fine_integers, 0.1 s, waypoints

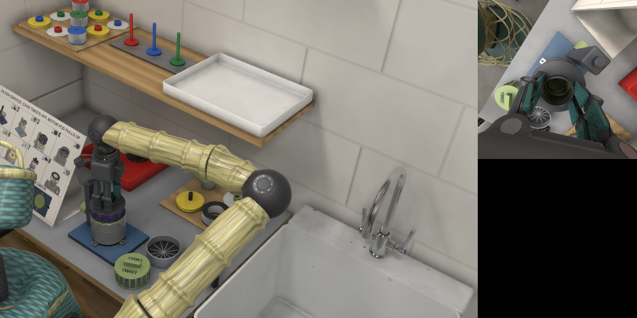R 539 39 157, 0 0 -100, 99 14 0, 53. Base. Camera -576 -673 1261, 78 23 -58, 35 -93 10
53891,3916,15738,20547,23727,-54,5336,0,0,0

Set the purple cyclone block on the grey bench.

53875,3982,16915,20521,23715,-49,4549,8,3,2
